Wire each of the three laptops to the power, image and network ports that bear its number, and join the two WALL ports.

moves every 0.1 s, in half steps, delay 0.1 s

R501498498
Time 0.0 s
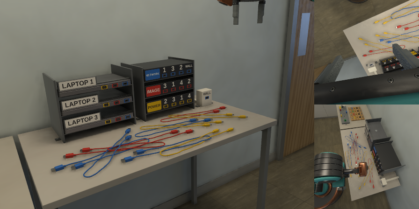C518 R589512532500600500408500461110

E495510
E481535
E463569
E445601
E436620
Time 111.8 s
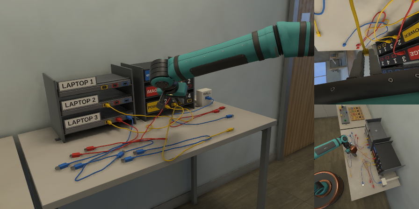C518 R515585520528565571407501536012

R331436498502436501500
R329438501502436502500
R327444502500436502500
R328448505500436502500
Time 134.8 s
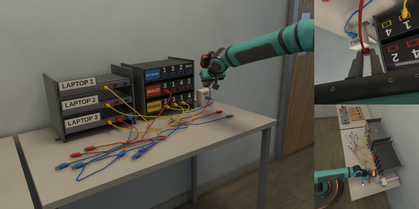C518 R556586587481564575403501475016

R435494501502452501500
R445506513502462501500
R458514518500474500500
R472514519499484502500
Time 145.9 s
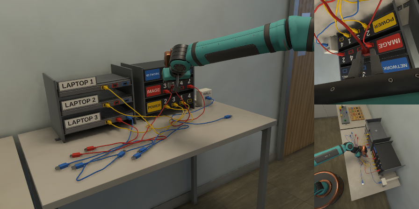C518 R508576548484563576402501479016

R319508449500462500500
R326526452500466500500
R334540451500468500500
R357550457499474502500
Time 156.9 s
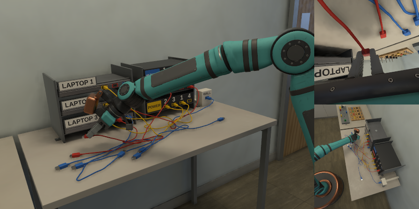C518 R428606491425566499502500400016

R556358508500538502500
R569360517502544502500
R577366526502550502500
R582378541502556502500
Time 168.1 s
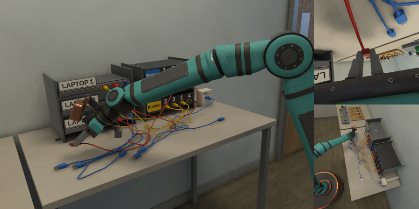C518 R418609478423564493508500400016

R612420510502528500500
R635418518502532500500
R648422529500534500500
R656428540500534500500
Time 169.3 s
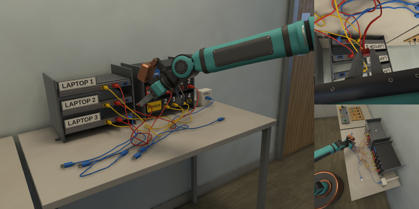C518 R483580502430563533457500410016

R625484632502536499500
R618488640502536499500
R607494648502536499500
R599500653502536499500
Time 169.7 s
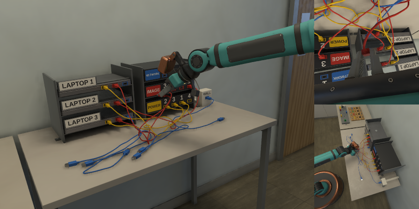C518 R502578523437563546441499420016

R588508660502536499500
R578514662502534499500
R564520662501534499500
R550526658501532499500
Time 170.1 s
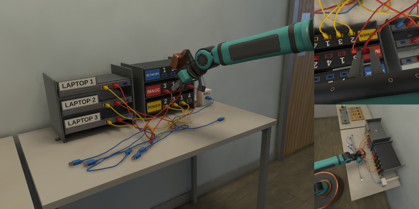C518 R516579548447563556427499432016

R532528641501528499500
R519530619501522498500
R507528588502516501500
R499522560502510501500
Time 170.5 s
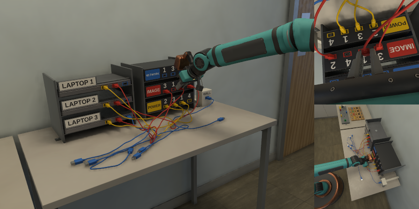C518 R521584570456564564417500444016

R498512532
hold
R501500503
hold
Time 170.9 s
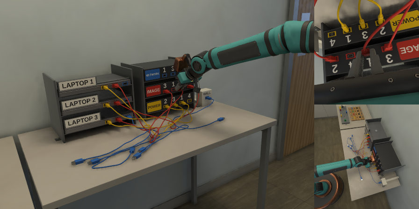C518 R521587576458563565416500446016

hold
hold
hold
R501498498
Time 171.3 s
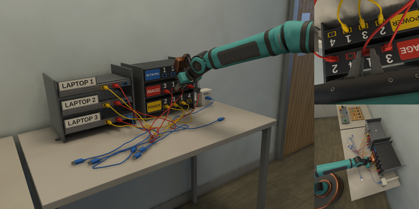C518 R521587576458563565416500446016

hold
hold
hold
hold
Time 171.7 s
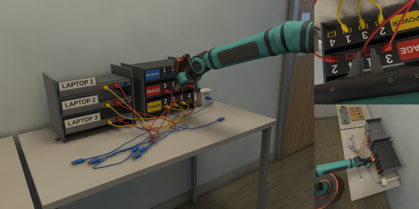C518 R521587576458563565416500446016

R498504503497500498500
R495510508493500496500
R491512513
R490508515
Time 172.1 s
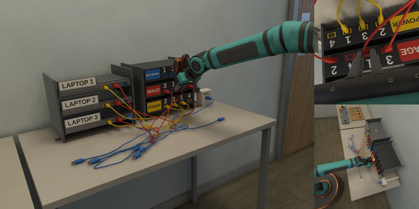C518 R520588577459565564416500446016

R490500515
R492496516
R491496518
R491498518
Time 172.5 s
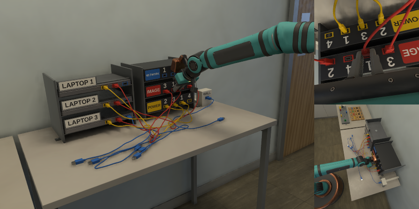C518 R518589579460566563416500446016

R487498520
R485498524
hold
hold
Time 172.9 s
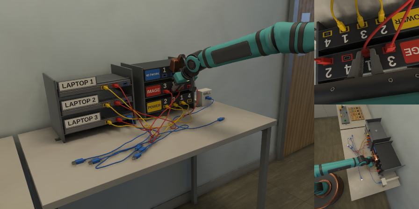C518 R517589581460567563416500446016

R495498508
R499498502
R501498498
R502498497
hold
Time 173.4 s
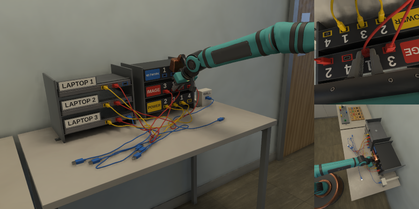C518 R517589581460567563416500446016

hold
R503498499500500500512
hold
hold
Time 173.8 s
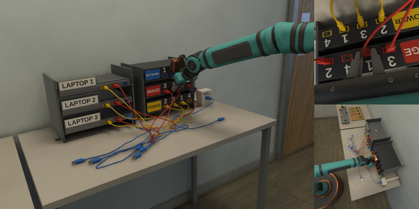C518 R517589581460566563416500446028

hold
R503494495
R504486483
R504476464498500499503
R497464430497500498500
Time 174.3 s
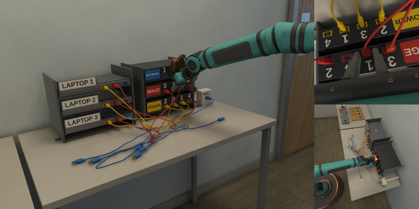C518 R518588580460566563416500446028

R487456394493498496500
R470456362490498494500
R455462343488496492500
R444470333488496492500
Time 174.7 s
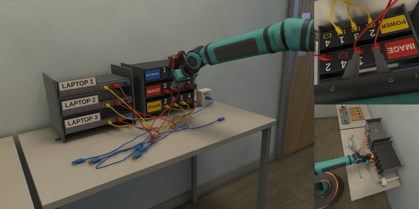C518 R516583567461568561416500446031

R439476329488496492500
R434480327488496492500
R431484329486496493500
R429486329486496493500
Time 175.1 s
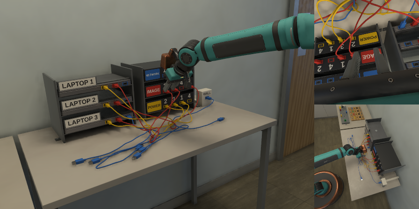C518 R506579540463574556417501444031

R429488331486496493500
R428488329487496491500
R426490330487496491500
R426490329487496491500
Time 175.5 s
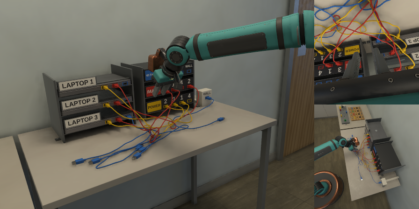C518 R495577513465579550418500443031

R425492332486496492500
R426492335486496492500
R430492344487496493500
R439494359489496492500
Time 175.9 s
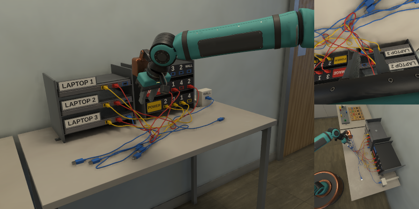C518 R483575487468584545419500441031

R449496383490496493500
R463496413490496493500
R474496441
R487498468494498498500
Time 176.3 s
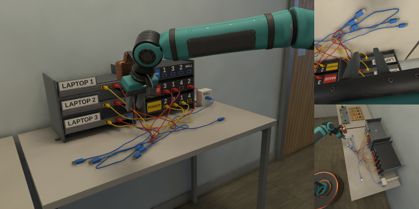C518 R474575467471587540420501440031

hold
hold
R502496497
hold
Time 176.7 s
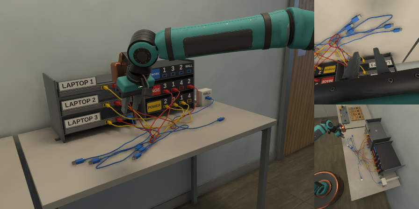C518 R472575463472588537421500439031

hold
hold
R500500500503508502487
R498506503505518504500
R492518507511536506500
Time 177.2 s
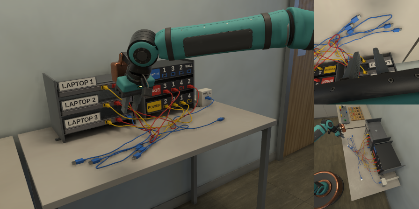C518 R472575463472588538420500441019

R489530512516554509500
R483546515522572510500
R479558518527584508500
R477570519530592506500
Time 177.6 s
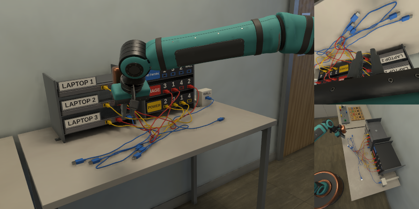C518 R470580465482583552406500467018

R476580518530594502500
R479588515531594499500
R482594512530590495500
R487596507525580491500
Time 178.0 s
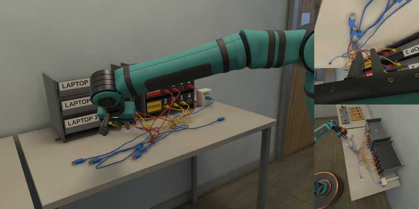C518 R466593467512574567402500517018

R493592504520564491500
R499576503512544493500
R503558501506526495500
R503534501504512498500
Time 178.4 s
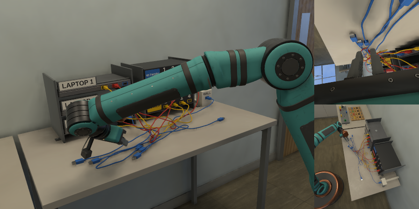C518 R464608468538565566413500550018

hold
hold
hold
hold
R513512513
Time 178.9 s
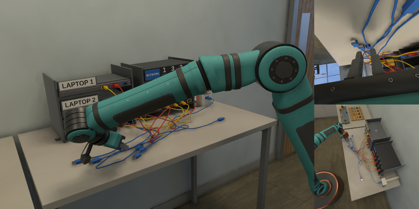C518 R464611469540564565415500553018

R521528527
R524542532
R521544527
R513538513
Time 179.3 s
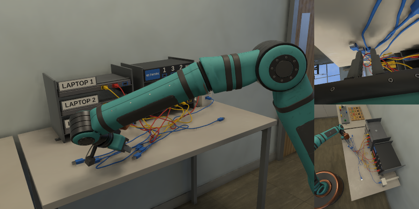C518 R466616472540564565415500553018

R509530506
R504518502
R503508501500500500482
hold
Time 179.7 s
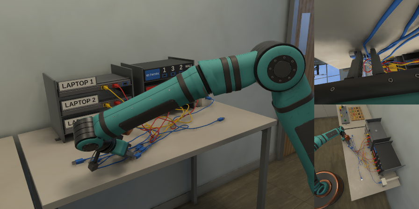C518 R467621474540564565415500552014

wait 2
R502496499
R502492499
R501488497
R496482493
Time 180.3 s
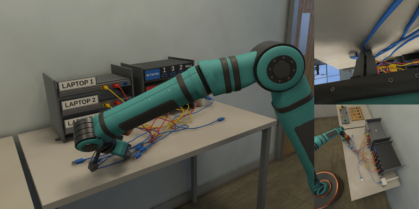C518 R467621474540564565415500552002

R492480491
R492484491
hold
hold
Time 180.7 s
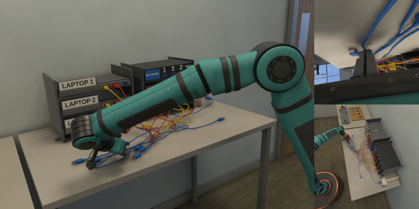C518 R466619473540564565415500552002

hold
R496492493
R487488487
R473486472500502500500
R460486461500504500500
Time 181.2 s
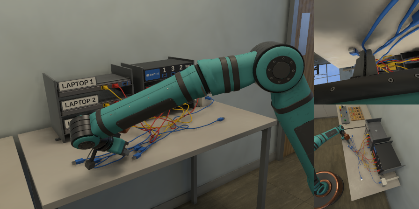C518 R465618472540564565415500552002

R449490452500506500500
R444498448500508500500
R448508452500508500500
R457512459500508500500
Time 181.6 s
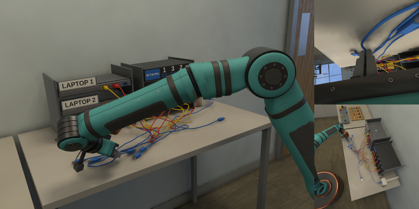C518 R458617465542564564416500555002

R471514471500506500500
R483514482
hold
hold
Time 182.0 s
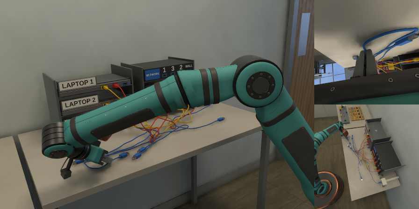C518 R451619460545564563418500558002

hold
hold
hold
R502498499500500500516
hold
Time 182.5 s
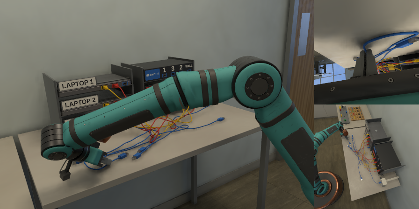C518 R451620459545564562418500558002

hold
hold
R504488502500502500500
R507472507
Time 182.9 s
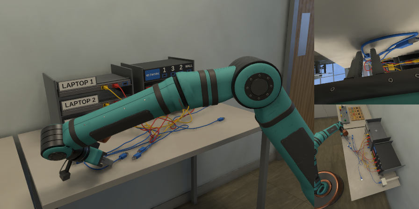C518 R451620459545564562418500558018

R517452517498506501510
R529436533498508504500
R535440541498508504500
R534462539500508503500
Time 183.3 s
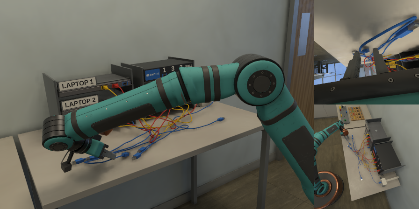C518 R454614463546565560420500560028

R524486525
R513498513
hold
hold
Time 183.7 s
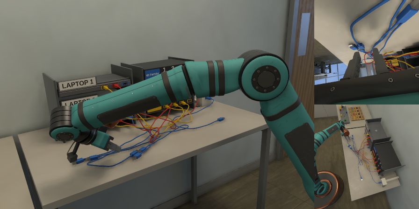C518 R457611467547565559422500563028

hold
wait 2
R516504497500494500496
R527512496502486499500
R537518496503480498500
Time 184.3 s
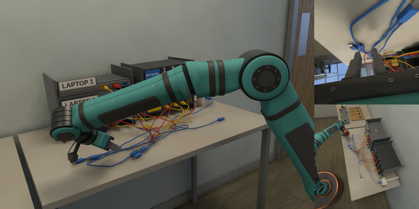C518 R458611467547565560421500562024

R539522495503480498500
R529530499503486498500
R520538501502492499500
R509538503
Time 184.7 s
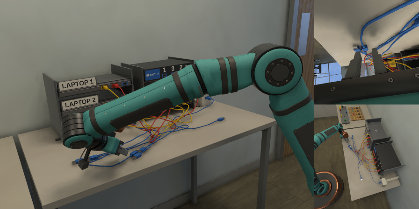C518 R463616467541564565416500554024

R505530504
R505516508
R507506515
R511500521
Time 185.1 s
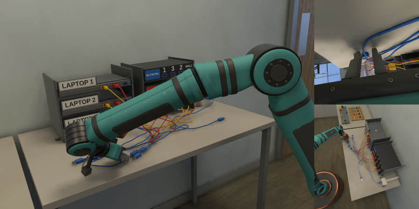C518 R464621468541563566415500553024

R513498525
R513498520
R509498511500500500514
R512496500
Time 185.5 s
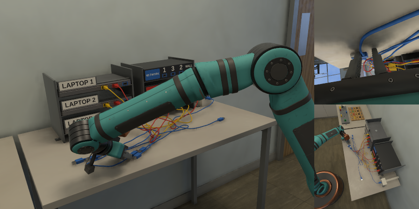C518 R465621471541563566415500553024

R516496492
R521496489
R520496490
R515496493
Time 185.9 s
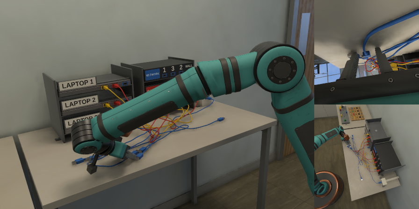C518 R468621471541563566415500553038

R508498497500500500485
R505498504
R505498511
R506496517
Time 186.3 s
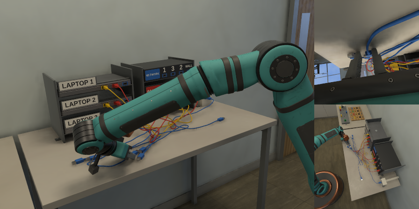C518 R469621470541563566415500553023

R509496518
R507496512
hold
hold
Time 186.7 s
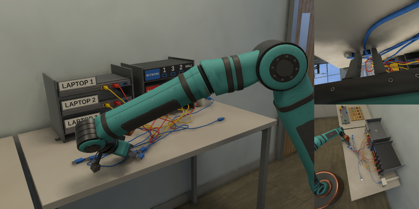C518 R470621473541563566415500553023

hold
R506496506
R509496511498500501500
R512496516
R512496516
R509498511
